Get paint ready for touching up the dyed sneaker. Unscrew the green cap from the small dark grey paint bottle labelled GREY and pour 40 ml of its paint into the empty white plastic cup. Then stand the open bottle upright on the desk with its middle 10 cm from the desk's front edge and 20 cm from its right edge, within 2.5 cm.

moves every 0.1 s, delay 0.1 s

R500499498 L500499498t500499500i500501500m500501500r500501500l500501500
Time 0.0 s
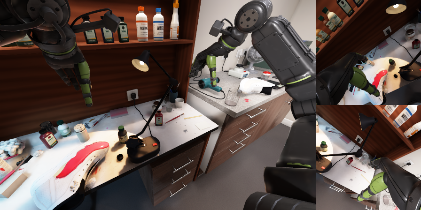C532 R542541367500600499452501588096t515488623i521606624m504606625r487607622l472604602e601543313 L449539330500600500548500412096t515512623i521394624m504394625r487393622l472396602e405517260

L500504502t500489501i500512501m500512500r500512500l500509505
L500512507t500488501i500514501r500512500l500508504e503498501
R499498499 L501520513500502500500t500486501i500513500m500512500r500512500e502501502
L501525517501506500500t500495501i500501500m500501500r500506500l501506502
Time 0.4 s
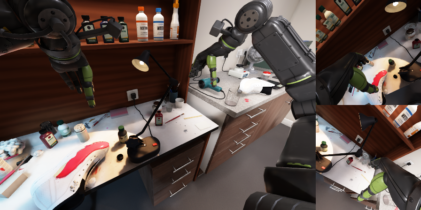C532 R542541367500600499452501588096t515488623i521606624m504606625r487607622l472604602e601543313 L449544334500600499547499412077t515500624i521409625m504406625r487405622l472406607e406517261

L502532521501511500500t500484501i500507501m500504500r500506500l500504501
L502537524500515500500t500496500i500503500m500501500
L502539526500517500500t500486499i500510500m500505500r500502500
L502539526501518500500t500505499i500499499
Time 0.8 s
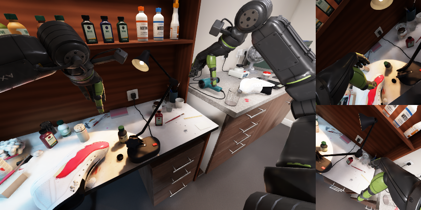C532 R542541367500600499452501588096t515488623i521606624m504606625r487607622l472604602e601543313 L450558343500600499531499405064t515490625i521413626m504408625r488411622l473413610e404524264

L503540526501519500500i500497500
L503540526501519500500
L502540525501517500500
L501539524500515500500
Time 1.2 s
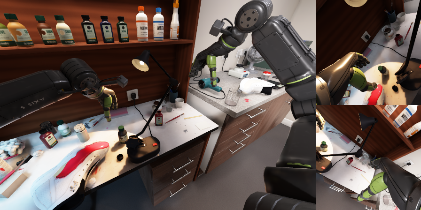C532 R542541367500600499452501588096t515488623i521606624m504606625r487607622l472604602e601543313 L451576355500600500503500400067t515494624i521412626m504411625r488411622l473413610e404537270

L501535520500511500500
L501531517501506500500
L501524512
L500518507
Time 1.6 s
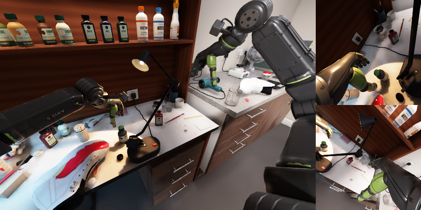C533 R542541367500600499452501588096t515488623i521606624m504606625r487607622l472604602e601542313 L452592364500600500489499401068t515494624i521411626m504411625r488411622l473413610e408549275

L500511503
L500504500
hold
hold
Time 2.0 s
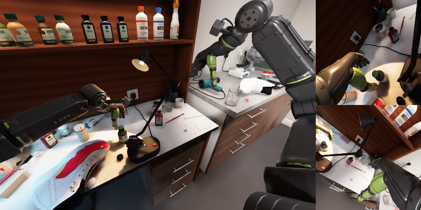C533 R542541367500600499452501588096t515488623i521606624m504606625r487607622l472604602e601543313 L452595366500600500489500401068t515494624i521411626m504411625r488411622l473413610e409551276

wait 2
L499498498
L499497498
L499497498
hold
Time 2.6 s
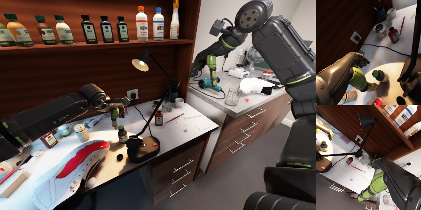C533 R542541367500600499452501588096t515488623i521606624m504606625r487607622l472604602e601542313 L452595366500600500489500401068t515494624i521411626m504411625r488411622l473413610e408551276

hold
L501507498t500494500i500505500m500506500r500506500l499501499
L501515497t500488500i500511500m500512500r500512500l499508499
L501518497t500488500i500511500m500512500r500512500
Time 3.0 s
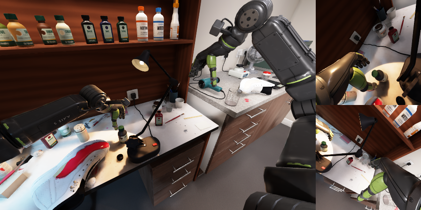C533 R542541367500600499452501588096t515488623i521606624m504606625r487607622l472604602e601542313 L452597365500600500489500401062t515491624i521414626m504415625r488414622l473415610e408551276

L500517497t500489500i500512500m500512500r500512500l500505498
L500514498t500490500i500512500m500512500r500512500l500509499
L500509499t500491500i500513500m500512500r500512500l500512500
Lt500490500i500513500m500513500r500512500l500513500
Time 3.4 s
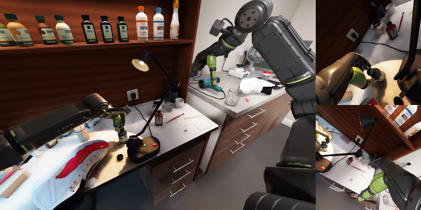C533 R542541367500600499452501588096t515488623i521606624m504606625r487607622l472604602e601542313 L453604365500600500489500401032t515477625i521430626m504431626r488431622l473426609e408555275

Lt500490500i500507500m500506500r500505500l500510500
L500499498t500499499i500502499m500501499r500506500l500507500
Lt500494498i500504498
Lt501489496i499507497m500503498
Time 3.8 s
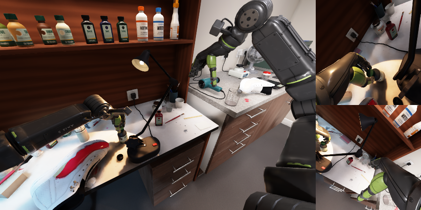C533 R542541367500600499452501588096t515488623i521606624m504606625r487607622l472604602e601542313 L453605365500600500489500401024t515475625i521436626m504436626r487440622l472439609e408555276

L499499499t501486497i499508498
Lt501488497
Lt501488497i500509498m500505499r500501500l500501500
hold
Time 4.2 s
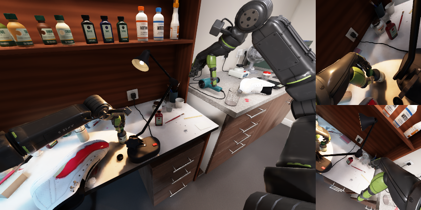C533 R542541367500600499452501588096t515488623i521606624m504606625r487607622l472604602e601542313 L453605365500600500489500401022t515473624i521436626m504436625r488442622l472440609e408556275

hold
hold
Lt501492498i499507498m501503498
R498500493t500505501i500495501m500495500r500495500l500497502 L500493498
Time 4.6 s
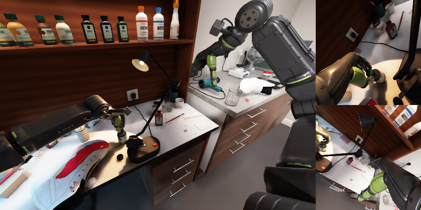C533 R542541367500600499452501588096t515488623i521606624m504606625r487607622l472604602e601542313 L453605365500600500489500401021t515473624i521436626m504437626r488443622l472441609e407556275

R496503484 L499485498
R493506474500500501500t500505501i500493501m500495500r500495500l500497502 L497475496i500506498m500503499
R489509467498500503500t500505500i500495500m500495500r500495500l500496502 L495467494
R481512464495499507500m500495500r500495500 L490460488500502500500t501490497i500506498m500504499
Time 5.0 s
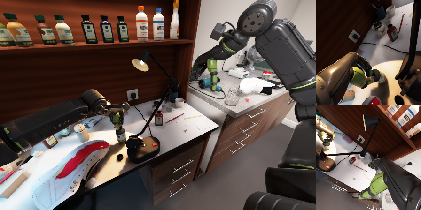C533 R540543359499600499452501588091t515494624i521598626m504601625r488601622l472601604e603544311 L452598364500600500489500401021t515473624i521437625m504436625r488443622l472441609e407553275

R472516463492498513500t500507501i500498500m500498500l500497501 L484456481500504499500t501488497
R466519465489497516500t500501500r500499500 L478456473500506499500t501487497i499506499m500506498
R462520470487497518500i500501500m500499500 L474460466500508500500t500489498
R458520474486497520500i500501500 L473466460500508500500
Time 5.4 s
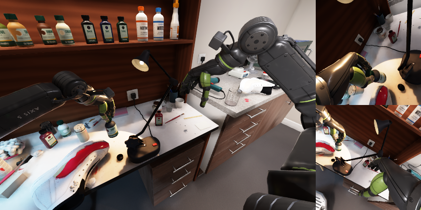C532 R524552342476596483449503586083t515498625i521596626m504598625r488597622l472597606e607550307 L443578353500600501481501402019t516472624i521439625m503435626r488443622l472441609e396543265

R457520478486497522500 L474472455499507500500m501507497
R456520480485497522500 L477479449499506500500
R455521481485497522500 L482484445
R454521482486497522500 L492491444
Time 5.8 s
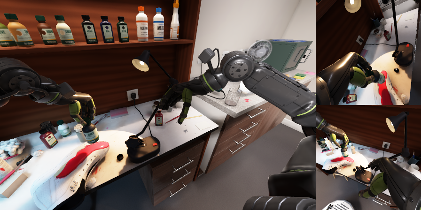C532 R507560334453581465444504583084t515498624i521597625m504597625r488597622l472597606e609553306 L434569335500600501473501404019t516472624i521439625m504436626r488443622l472441609e385541253

R453520484486497522500 L506496445499501499500
R453520485486497522500 L517499452
R452521486487498521500e483501520 L525500464499500500500
R453520487488498519500e476500526 L526501475t499489497
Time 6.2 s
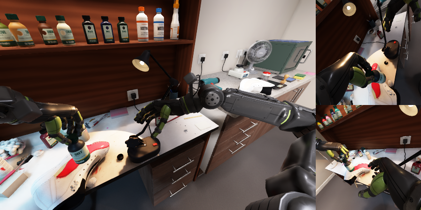C532 R486569327433553448440503580084t515498624i521597625m504597625r488597622l472597606e606555310 L437567314500600501472501404019t516472624i521439625m504436626r488443622l472441609e377541239

R453519487489498517500 L522500483
R461516489492499512500 L514499490
R475510492496500506500 L506499495
R483505494499500503500e481479513 Le500500499
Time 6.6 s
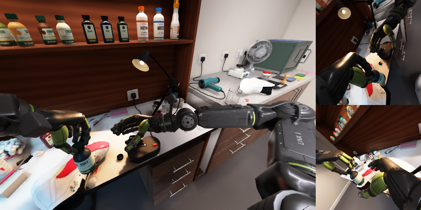C532 R466576321426530440437501578084t515498624i521597625m504597625r488597622l472597606e593555323 L445568307500600500472500404019t515472624i521439625m504435626r488443622l472441609e378538239

R487503494500500501500e479463510
R489503495500500500500e478461508
R490504497e478470507 L500499499
R487505496e477479508
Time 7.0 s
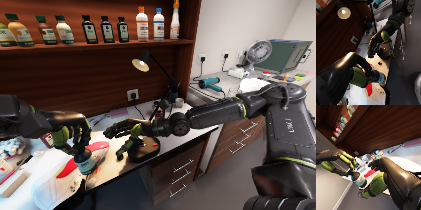C532 R461578320426529440437500578084t515498624i521597625m504597625r488597622l472597606e584541327 L445568307500600500472500404019t515472624i521439625m504435626r488443622l472441609e378538239

R486505495e477486509
R491504496e485493505
R497501498e495498502
R500499499e500500500
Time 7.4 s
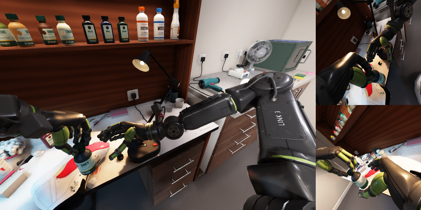C532 R457580318426529440437500578084t515498624i521597625m504597625r488597622l472597606e577537329 L446568307500600500472500404019t515472624i521439625m504435626r488443622l472441609e378538239

hold
hold
hold
hold
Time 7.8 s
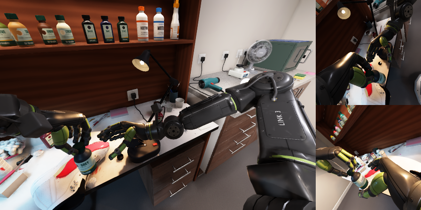C532 R457579318426529440437500578084t515498624i521597625m504597625r488597622l472597606e577537329 L446567307500600500472500404019t515472624i521439625m504435626r488443622l472441609e378538239

R500499498
R500498498 L501499499
hold
hold
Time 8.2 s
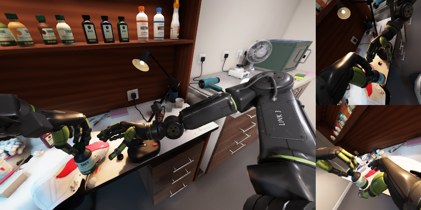C532 R457579318426529440437500578084t515498624i521597625m504597625r488597622l472597606e577536329 L446568307500600500472500404019t515472624i521439625m504435626r488443622l472441609e378538239

L500499499
hold
hold
hold
